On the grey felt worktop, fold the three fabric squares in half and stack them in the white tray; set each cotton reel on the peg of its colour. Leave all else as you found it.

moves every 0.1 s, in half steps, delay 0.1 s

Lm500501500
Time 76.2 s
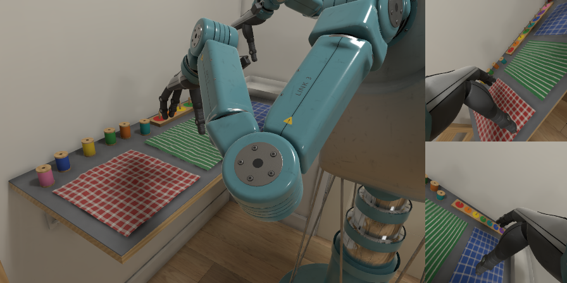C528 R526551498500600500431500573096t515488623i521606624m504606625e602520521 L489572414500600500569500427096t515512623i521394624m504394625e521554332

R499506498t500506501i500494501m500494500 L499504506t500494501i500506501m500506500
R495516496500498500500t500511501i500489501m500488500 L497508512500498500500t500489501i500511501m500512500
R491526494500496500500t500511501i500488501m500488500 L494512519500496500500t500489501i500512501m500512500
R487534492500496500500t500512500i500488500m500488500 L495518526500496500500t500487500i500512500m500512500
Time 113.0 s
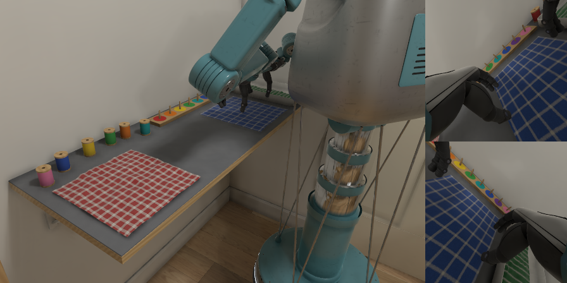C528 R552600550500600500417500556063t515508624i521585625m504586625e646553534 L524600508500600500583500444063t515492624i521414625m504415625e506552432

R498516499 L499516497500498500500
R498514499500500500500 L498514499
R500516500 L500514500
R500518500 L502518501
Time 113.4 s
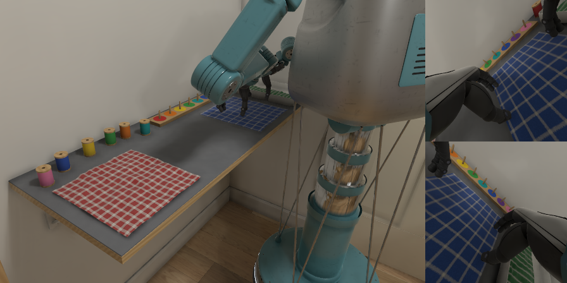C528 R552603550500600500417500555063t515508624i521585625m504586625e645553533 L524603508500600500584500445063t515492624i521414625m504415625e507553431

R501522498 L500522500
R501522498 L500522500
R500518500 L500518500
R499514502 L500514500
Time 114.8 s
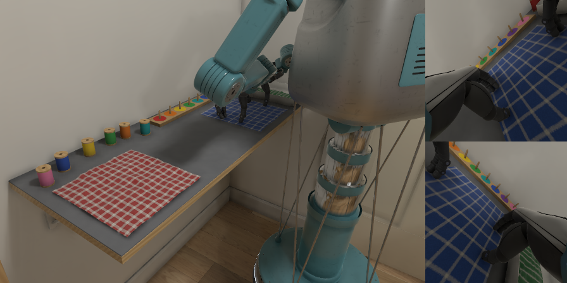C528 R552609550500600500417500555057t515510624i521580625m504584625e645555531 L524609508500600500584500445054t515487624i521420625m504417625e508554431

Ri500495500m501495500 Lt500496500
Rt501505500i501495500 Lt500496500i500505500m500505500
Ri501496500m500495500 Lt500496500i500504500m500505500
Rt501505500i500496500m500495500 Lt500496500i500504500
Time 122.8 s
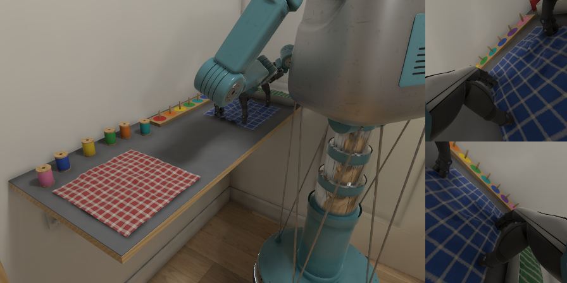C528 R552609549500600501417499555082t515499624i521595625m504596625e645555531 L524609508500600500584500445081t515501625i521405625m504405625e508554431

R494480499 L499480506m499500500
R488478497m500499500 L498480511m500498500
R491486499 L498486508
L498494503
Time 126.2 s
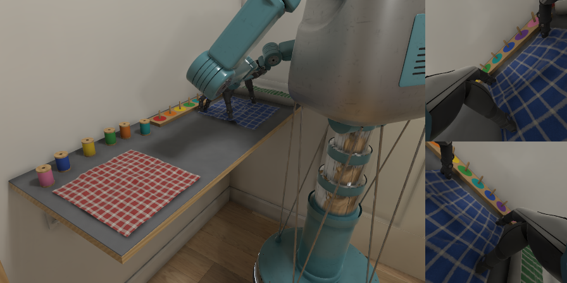C528 R537610558499600500417499555096t515488623i521600626m504611624e627540538 L511609518500600500584500445096t515511623i521395625m504393625e503551437

R495506504t500509502i500498500m500493501 L492502505
R495508504t500504501i500501499 L492502505m500502501
R495508504t500502500i500503499 L493502503
Rt500500501 L495504504
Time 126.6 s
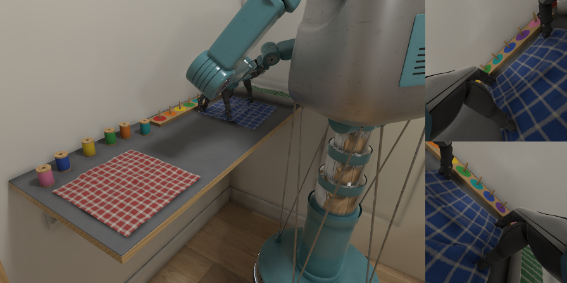C528 R535609559499600500417499555088t515495625i521593628m504602626e625539538 L510609519500600500584500445096t515511623i521395625m504397625e503551438

Ri500506498 Lm500498500
Rt500499500 L499504502m500496500
Ri501507498 Lm500495500
R502508501t500498500i501508498 L499502502
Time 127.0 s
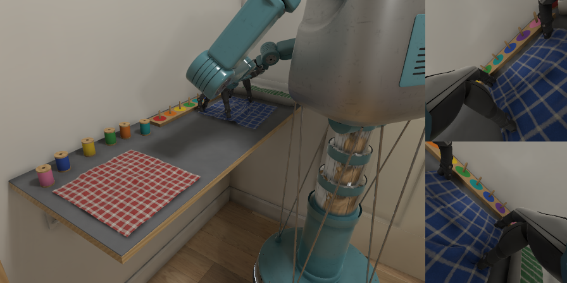C528 R535609559499600500417499555087t515494625i520592628m504601626e624539538 L509609519499600500584501445096t515511623i521395625m504399626e503551438

R502500501 L499494502m500494500
R502490501 L500486500m500494499
R504480498t500496499i500512497m500504500 L504478498m500499499
R509478494t500496499 L509478494m500501500
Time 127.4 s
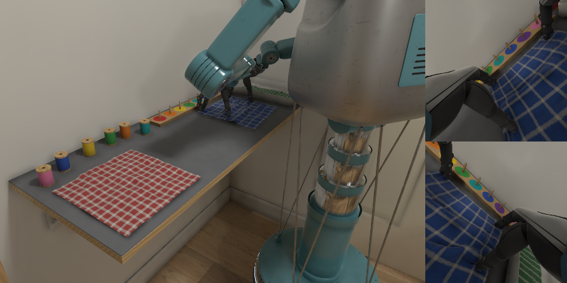C528 R535607559500600500417500555092t515492624i521597627m504602626e626538539 L509607519500600500584500445096t515511623i521395625m504393625e502551438

R508486495 L508486495500498500500m500502500
hold
L500500500
R500500500500498500500
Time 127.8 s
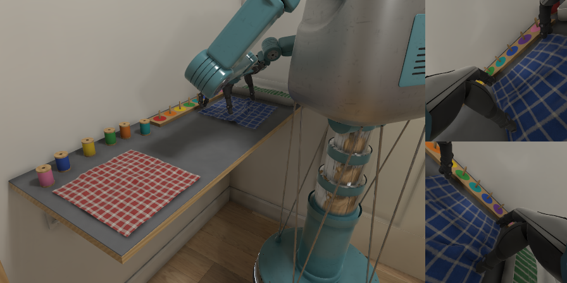C528 R536605559500600500417500555096t515489623i521604625m504605626e627538540 L510605519500600500584500446096t515511623i521395625m504395625e502551437

R500500500
hold
R501500498t500504501i500497501m500499500 L503500499t500498501i500503501m500503500
R510498492500498500500i500496501m500496500 L515498490500498500500t500496501i500505501m500505500
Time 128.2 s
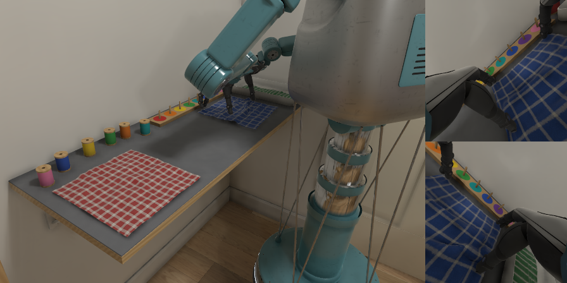C528 R536605558500600500416500555096t515490624i521604625m504605626e627538540 L510605518500600500584500446096t515511624i521396625m504395625e502551437

R524496484500496500500 L529496480500496500500t500497501i500503501m500501500
R530498478500494500500i500498500m500496499 L536498475500494500500t500490502i500506501m500504500
R530504478498494499500t500507501i500498501m500500499 L537504473500494500500t500498500i500500499m500501500
R523510481498496499500t500501500i500500499m500499500 L530512478500496500500t500493501i500505501m500504500
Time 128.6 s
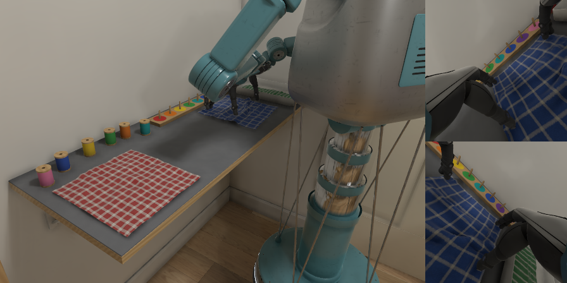C528 R541605555500600500414500552092t515493624i521600626m504600625e632540542 L517604514500600500586500449089t516504625i521402626m504399625e505552436

R517516487500496500500t500499500 L521516485500496500500t499504499i500497499m500501500e509506496
R509518494i500501499 L512518491m500500501
R503518499 L504518498t500504499m500499500
R500516500 L500516500
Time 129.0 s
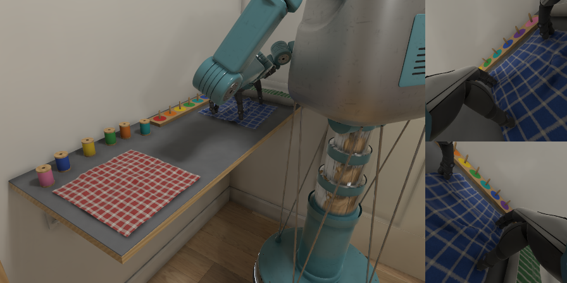C528 R544608553500600500413500550092t515493625i521600625m504600626e636543542 L520608511500600500587500451091t515506625i521400625m504400626e508554434

R500510500 L500510500
R500506500 L500504500
hold
hold
Rt500501500i500496500m500497500 Lt500497500i500503500m500503500
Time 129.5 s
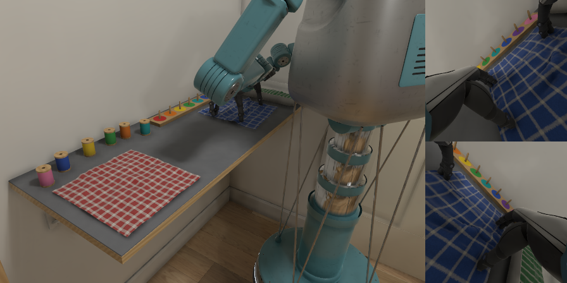C528 R544609553500600500413499550091t515493625i521600625m504599625e636543541 L521609511500600500587500451091t515506624i521400625m504400625e508554434

Rt500507500i500490500m500492500 Lt500491500i500509500m500509500
Rt500511500i500487500m500488500 Lt500488500i500512500m500512500
Rt500511500i500487500m500488500 Lt500489500i500512500m500512500
Rt500511499i500487500m500488500 Lt500489500i500512500m500512500
Rt500511500i500488500m500488500 Lt500488500i500512500m500512500
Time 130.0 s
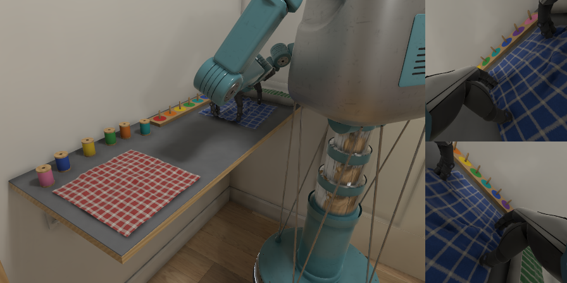C528 R544609553500600500413499550072t515502625i521586625m504592625e636543541 L520609511500600500587500451067t515494624i521413625m504411625e508554434

Rt500512500i500495500m500488500 Lt500489500i500511500m500512500
Rt500512500i500495500m500488500 Lt500487499m500504500
Rt501507500i500496500m501499500 Lt502473494i500516497m500508498
Rt502521497i500485498m501495499 Lt503462488i499524493m500512496
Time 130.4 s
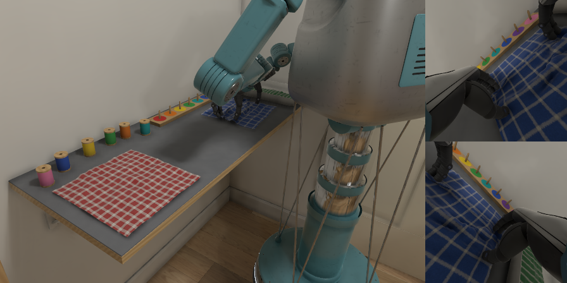C528 R544609553500600500413500550053t515511624i521577625m504581625e636543541 L521609511500600500587500451043t515481624i521424625m504422625e508554434

Rt503534492i500477494m501490498 Lt503471490i499521494m500513497
Rt503538489i499475492m500487497 Lt501489497i500510498m500509499
Rt502526492i499482495m500486498 Lt499505504i500501502m500504502
Rt498477506i501519505m499501502 Lt499510505i501499502m500501502
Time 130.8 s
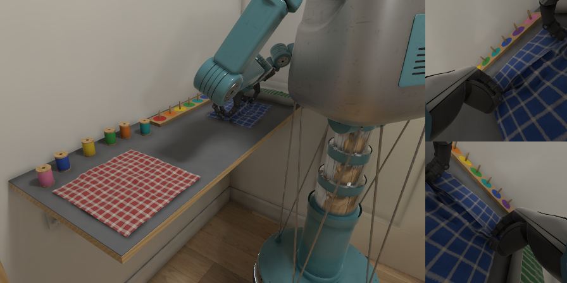C528 R544610553500600500413500550007t517542618i520556620m504572623e636543541 L520609511500600500587500451000t518453617i520442622m504435622e508554434

Rt498470507i501523506 L500502500t498511505i500498502
Rt498467505i502525504m500507502 Lt499509504m500501501
Rt499481501i501514501m500505501 Lt499506503i500498502
Rt500488500i501509500m500502500
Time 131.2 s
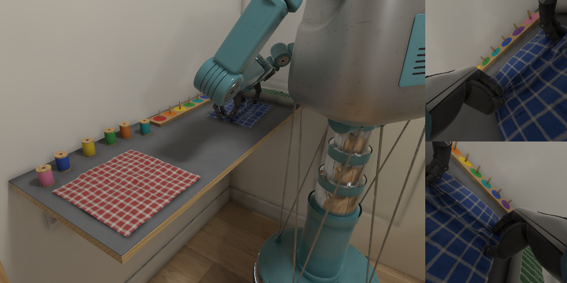C528 R544609553500600500413500550042t515517625i521575625m504574625e636543541 L520609511500600500587500451011t516465622i521441624m504436624e508554434

R500500500500500500500t500495500m500501500
Rt500499500 Lt500499500i500501500m500501500
Rt500503500i500502500 Lm500502500
Rt501507500i499499500
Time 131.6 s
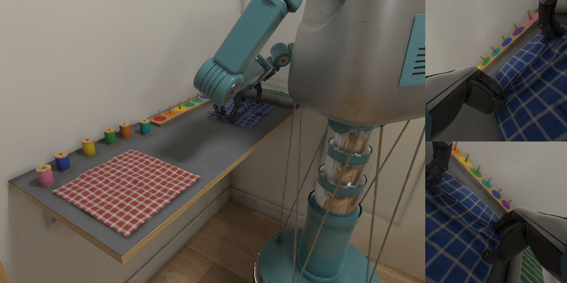C528 R544609553500600500413500550052t515511624i522580625m504575625e636543541 L520609511500600500587500451012t515466624i521441625m504438625e508554434

Rt500508500i499498500
Ri499497500
Rt500506500i500496500 Lt500501500
Li500499500
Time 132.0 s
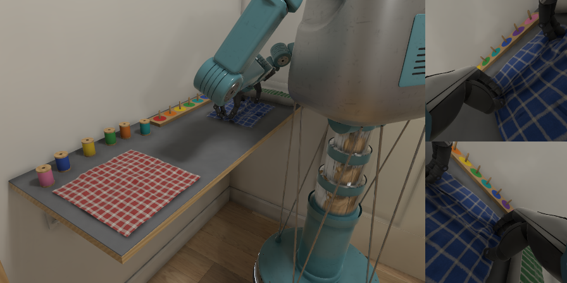C528 R544609553500600500413500550045t515517625i521578625m504575625e636543541 L520609511500600500587500451011t516466624i521441625m504439625e508554434

R502502501t500504500i500497500 L499502502
R503504499 L497502501t500501501m500499501
hold
hold
